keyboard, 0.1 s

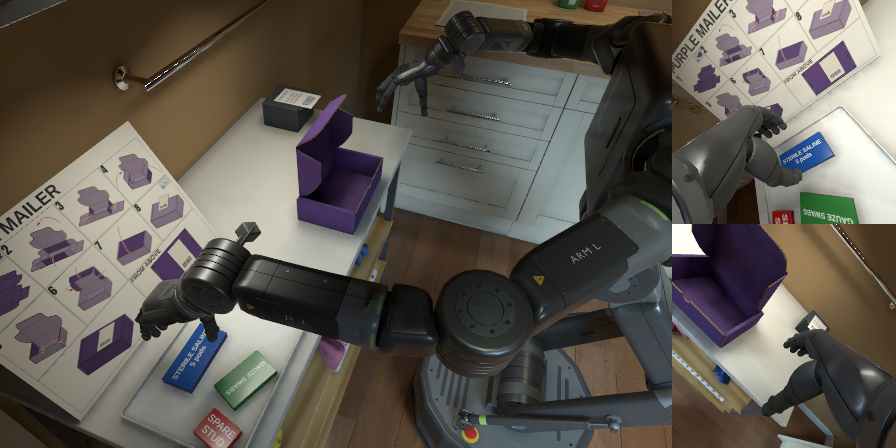R 179 581 1000, -5 100 0, -99 -5 10, 96, tips 15 -9 124, 21 102 125, 4 103 126, -13 103 121, -27 101 104. L -225 624 391, 1 100 0, 94 0 -35, 69, tips 15 -5 124, 21 -89 125, 4 -89 125, -12 -89 122, -28 -91 109. Base. Camera 1539, 1 70 71, 100 -2 0

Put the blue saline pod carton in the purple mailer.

R> x1 L> f16
